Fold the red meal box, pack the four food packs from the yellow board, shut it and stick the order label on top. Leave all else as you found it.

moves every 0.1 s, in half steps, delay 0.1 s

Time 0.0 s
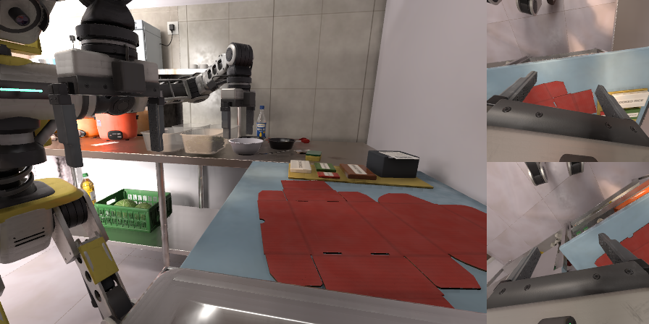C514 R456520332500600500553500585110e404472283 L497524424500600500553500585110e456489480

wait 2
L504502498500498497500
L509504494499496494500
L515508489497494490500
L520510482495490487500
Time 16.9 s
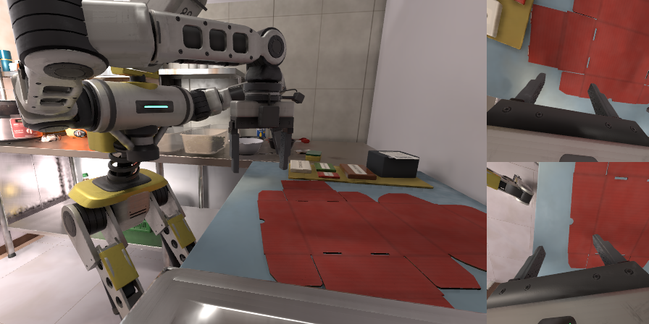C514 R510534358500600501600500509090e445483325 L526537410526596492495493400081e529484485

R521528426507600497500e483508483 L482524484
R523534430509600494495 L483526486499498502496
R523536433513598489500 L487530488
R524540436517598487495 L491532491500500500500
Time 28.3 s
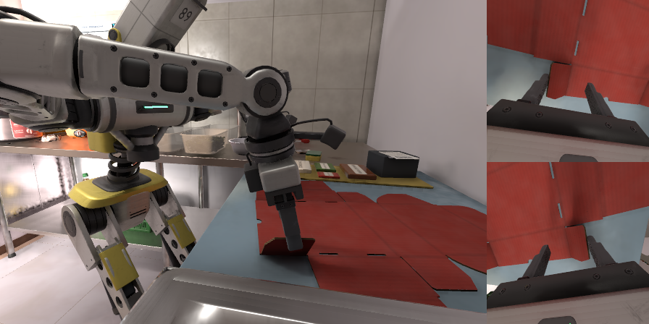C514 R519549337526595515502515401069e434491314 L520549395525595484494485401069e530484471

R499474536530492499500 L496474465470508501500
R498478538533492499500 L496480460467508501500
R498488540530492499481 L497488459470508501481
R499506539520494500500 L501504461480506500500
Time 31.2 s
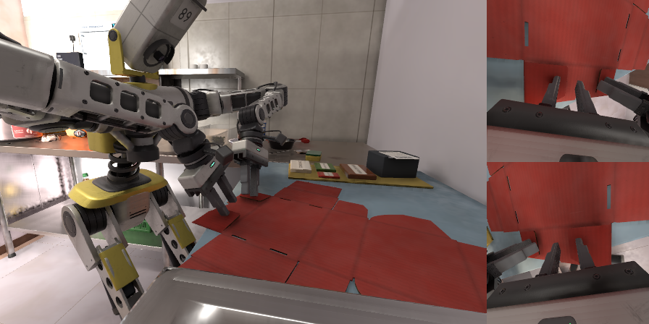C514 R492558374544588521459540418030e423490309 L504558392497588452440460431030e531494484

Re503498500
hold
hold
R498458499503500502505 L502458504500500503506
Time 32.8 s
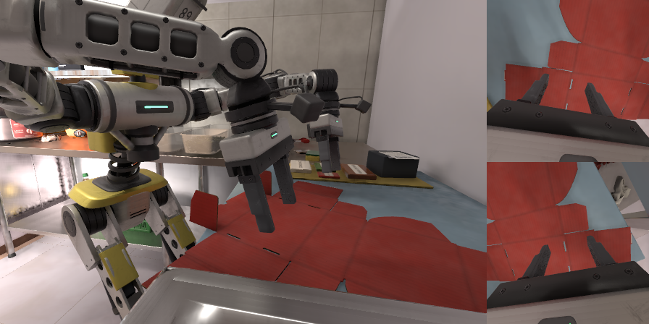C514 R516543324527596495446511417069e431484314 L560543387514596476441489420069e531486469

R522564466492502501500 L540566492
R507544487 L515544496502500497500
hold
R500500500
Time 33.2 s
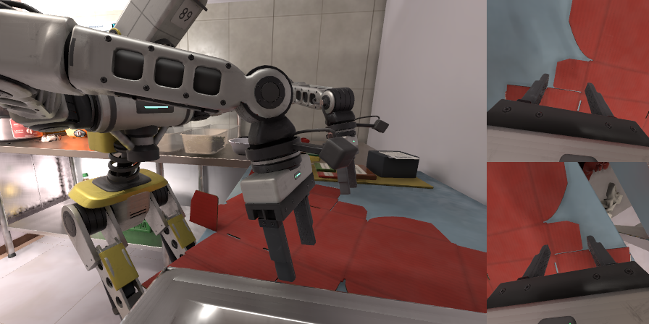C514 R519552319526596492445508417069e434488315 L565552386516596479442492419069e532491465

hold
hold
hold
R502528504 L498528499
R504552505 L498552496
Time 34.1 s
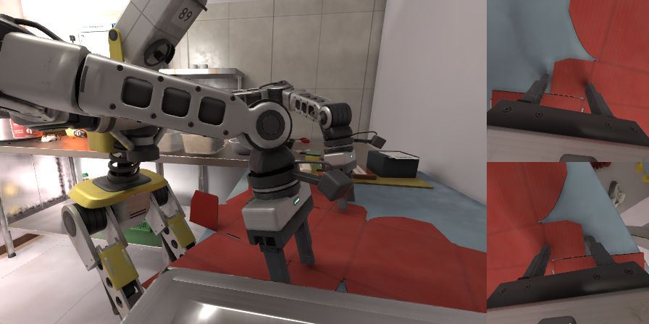C514 R520562320526596492445508417070e436493315 L564562385516596479442493419069e532495463

R506504509
L496502495
R504502505
R504500505 L496500495
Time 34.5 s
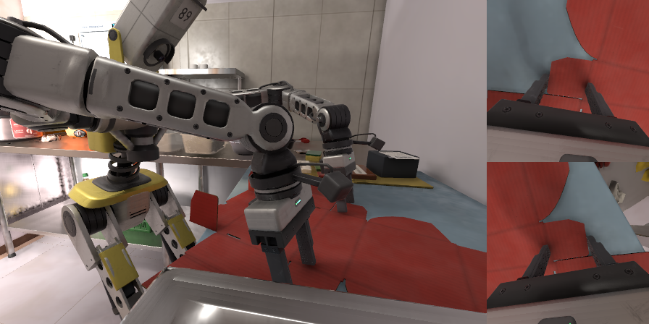C514 R520562321525596491444507417070e437492316 L564562384517596480442493419069e532495462

R503490507 L496490495
R504476508 L495476494
R507466510 L493464490
R510462514 L490462486
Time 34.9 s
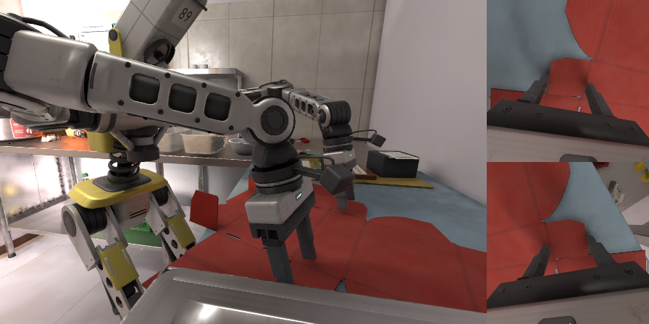C514 R520559322525596491444507417070e437491316 L563559384517597480442493419070e532494462

R512462518 L488464482e494476491
R515464523504498498500e509480511 L483466478496502502500
R517466527510496493500 L480466473488504506500
R518470530517494487500 L478470472482506512500
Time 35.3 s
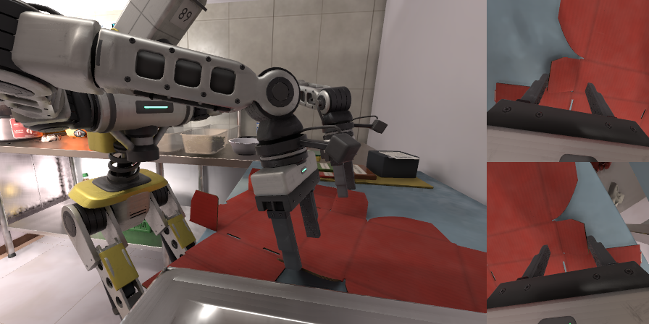C514 R523550325527596493445509417071e438487318 L561550380516596477441491420070e531489461

R514484522514494490500 L483484478487504511500
R508500513
hold
R505506506504500498500
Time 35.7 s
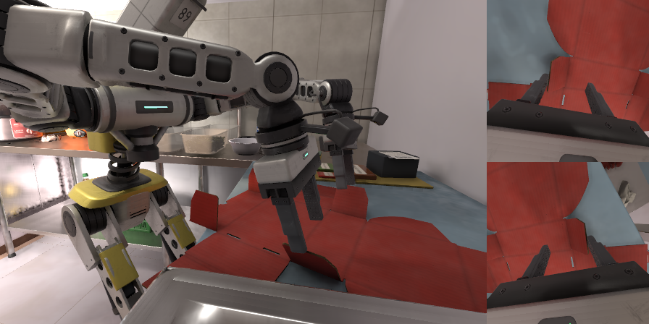C514 R524547327530595498447515416070e437487317 L560547378512595473440485421070e531489462

hold
R506506509507498497500 L494506491495502504500
R514498522514496490500 L483498478486504510500
R523490536523492485500 L473490466477508518500
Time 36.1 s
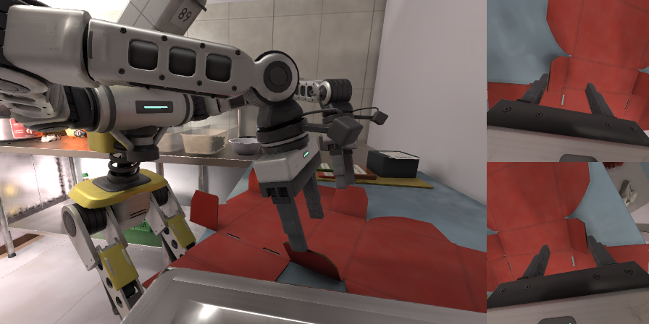C514 R525545328533594501448519417071e436487317 L559545377510595469440481422070e531489462

R529494545530490482500 L467494457472510522500
R529506545529490484480 L469508458475510521480
R526528539521494488500 L474528461483506517500
R522546531512498494463 L477542467490502510479
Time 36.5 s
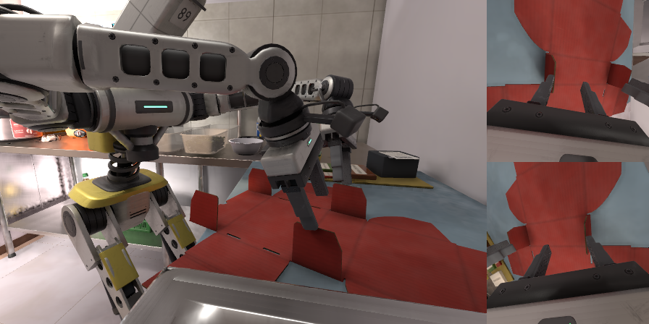C514 R531542337543588519457539419049e436491315 L552543369497588454439462431049e532493463

R520556524506498499500 L484554474
R520546524 L484546474
R517554522 L486554478
R513556519 L487554481
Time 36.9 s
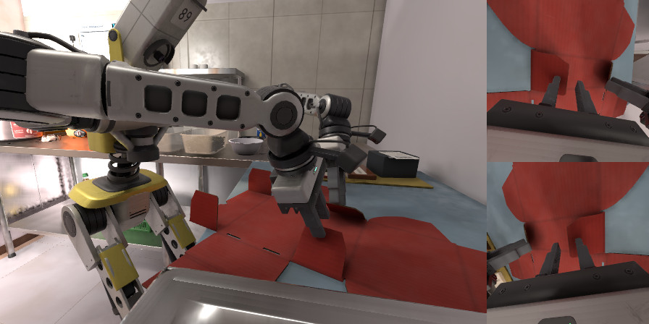C514 R534553342543588521457541419030e439496317 L549553364496588452439460431030e532498460

R507534510 L491534489
R502512504
hold
R502508504
R500500503502500501506 L497500498500502503505
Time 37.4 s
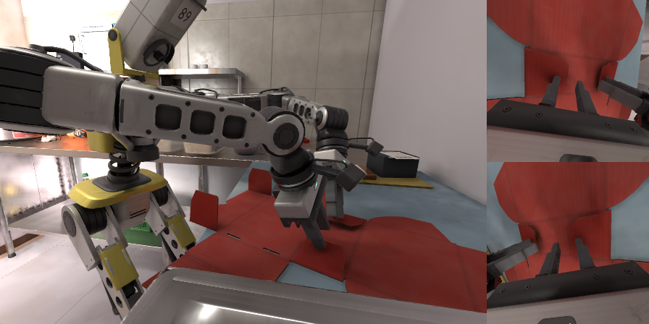C514 R535558343544588521457540419030e442499318 L548558362496588452439460431030e532501457

R497460500 L499460502
R487416493500500500509 L502416514500500500511
R472392487497500500500 L502392531501498498500
R451406480494502505511 L502406553505498496511
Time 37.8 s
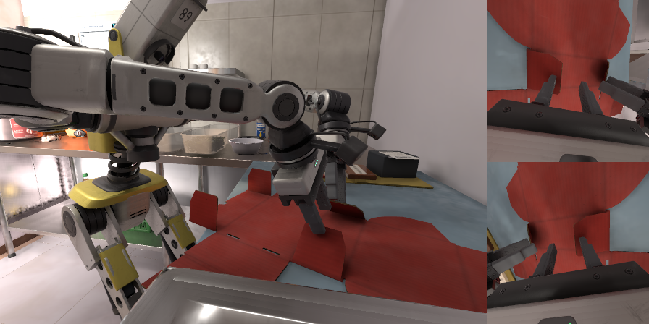C514 R532543342543588520457540419044e438492317 L548543365496588453439460431044e532494461

R424444468489504509500e442448478 L505444582513496492500
R401478459483506513510 L505480607518494488511e495466580
R391496454481506513500 L505496617519494487500e490472586
R390502451481506513505 L507500621519494487504
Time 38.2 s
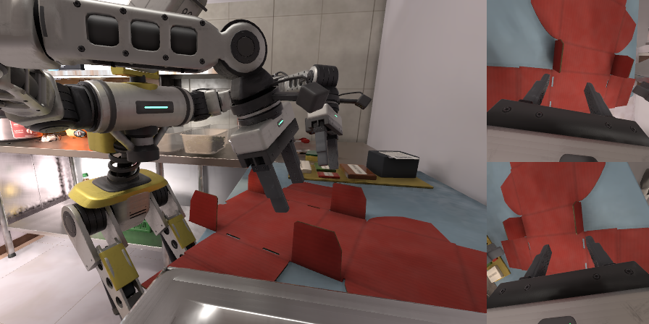C514 R513535334537593508451527417065e423483311 L549535387505593463439473425066e531486477

R395516444482506514500 L514514618520494490500
R402528437485506514500 L523528612517496490500
R413544433486504512500 L533544605516496492500
R423556435489504509500 L534556593513496492500
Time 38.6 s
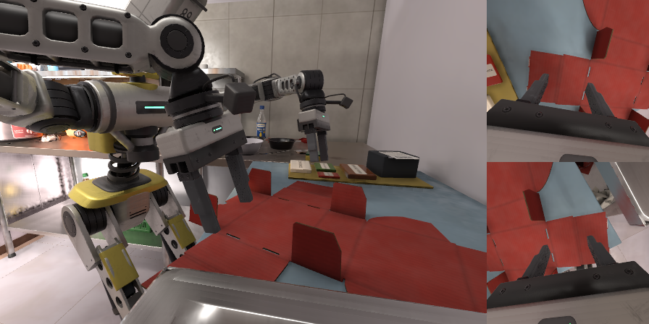C514 R491541321529596495446512417070e405484306 L554541411514596475441488420070e527488495

R450566457494502505500 L523568563508498496500
R476568478498500503500e485520494 L511568530504500498500
R493546493498500503500 L505544511
L502514501
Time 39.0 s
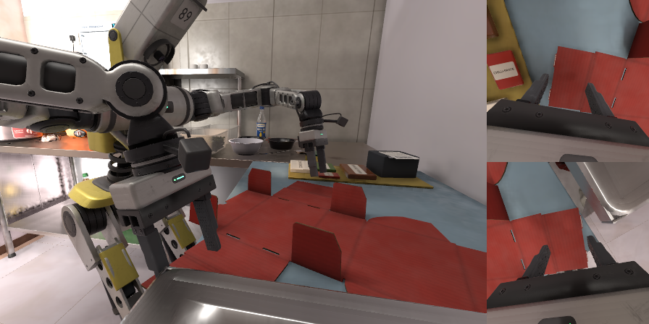C514 R484554314526596492445508417070e400489305 L557553420517596479441492420070e526493500

R499500502
hold
R500504500 L500504500
R502522501 L498522499
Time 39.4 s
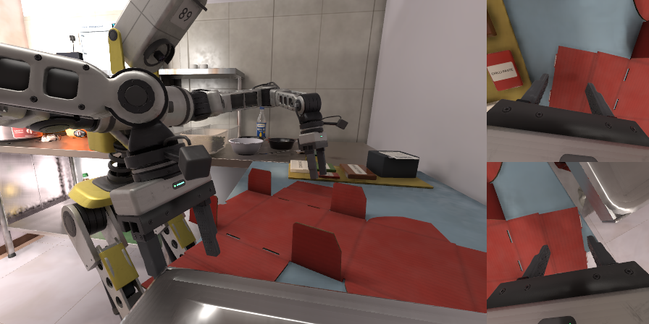C514 R484554315526596492445507417070e400489305 L557554420517596479441492420070e526493500

R500542503 L494540498
R499542502 L494542498
R499530502 L497530498
R502514501 L500516500
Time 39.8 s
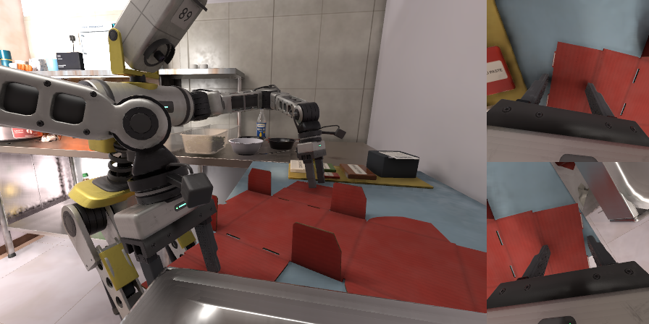C514 R484562315525596492445507417070e402492304 L557562420517596479441493419070e527496499

hold
hold
R502504504501500498497 L500502497499500502497e500490497
R504502505 L498502496e501492496
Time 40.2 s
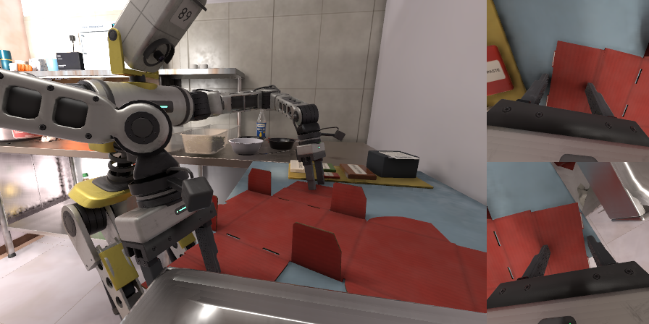C514 R484562315525596491445507417068e402492304 L557562420517596479441493419067e527495499

R504500505503500500497 L496500495499500502497e502500494
hold
R502500501501500498497 L500500497500500500497
hold
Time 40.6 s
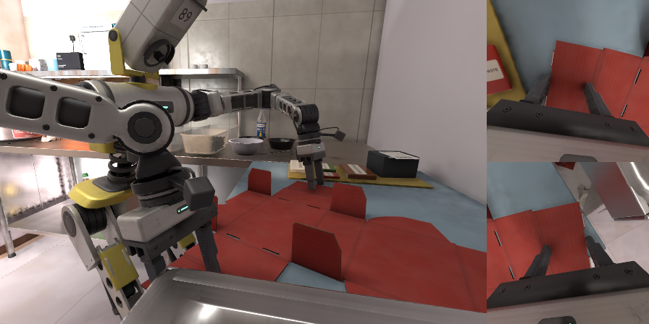C514 R484562315525596491444507417063e402492304 L556562419517596480442493419062e527495498

R502500504501500498497 L498500496497500500497
L498498496
R505490506 L496490495
R505478506 L495478494
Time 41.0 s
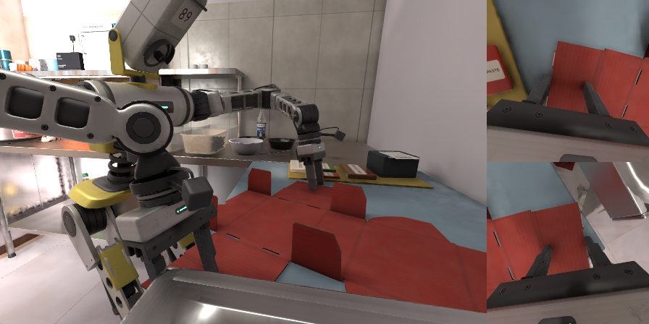C514 R484561315525596491444506417062e402492304 L557561420517596479442493419060e527495499

R506466509 L493466490
R508460513504498498500 L490460486
R513456519505498496500 L487458481496502502500
R515456523506498495500 L485458477494502505500
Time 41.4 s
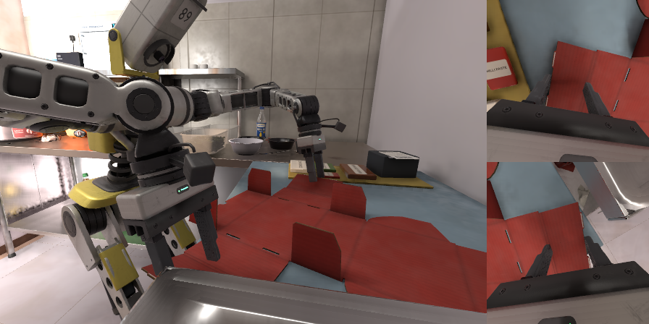C514 R485553317526596491445507417062e402489305 L556553418517596479442493419061e527492499

R519460528509496494500e507482505 L481460472491504506500
R521466530509496494500 L478464469491504506500
R522472531510498493500 L478470469490504507500
R519480526509498494508 L483482476493502507510
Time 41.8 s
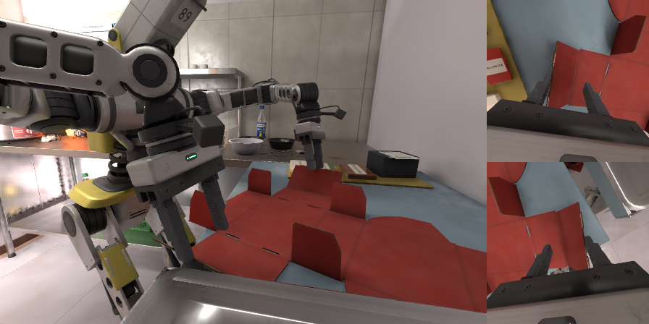C514 R488545322529596496446513417061e403486306 L552545413513596474440487421060e527490497

R496496495499500502500 L504498505503498500500
R476514461490504507500 L528514537510496493500
R471530455491504506500 L532530545507496493500
R476544465 L523546533
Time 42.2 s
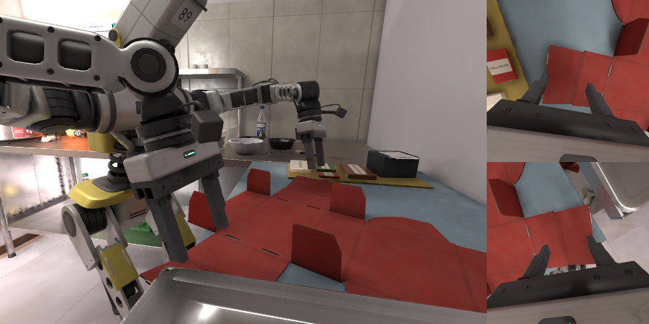C514 R485547317526596492444508417069e401487305 L555547418517596478442492419070e526491499

R489550485 L511550515e499512509
R498542499 L502542501
R502524504 L500524497
R502508501
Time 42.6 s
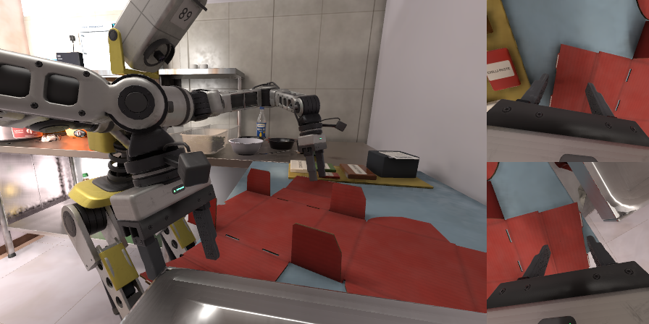C514 R484556315526596492445508417069e400490305 L557556420517596479442492419070e526493500

L500500500
hold
R500502500500500500497 L498504499500500500496
R500518497501498498500 L497518498499500502500
R501530496505496496497 L493528495498502503500
